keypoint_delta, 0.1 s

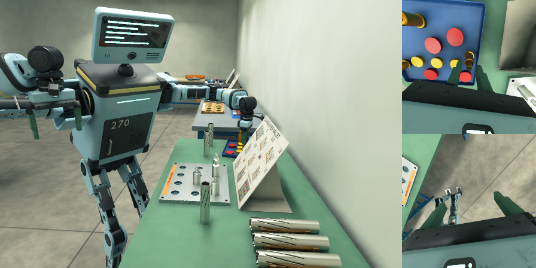R -428 225 747, 1 100 0, -69 1 -73, 110. L 248 446 1332, 0 100 1, -38 1 -93, 32. Base. Camera 542, 0 29 96, 100 -2 0

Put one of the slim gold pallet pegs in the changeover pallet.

R500500500 L499511499500500500500500500 B500500500
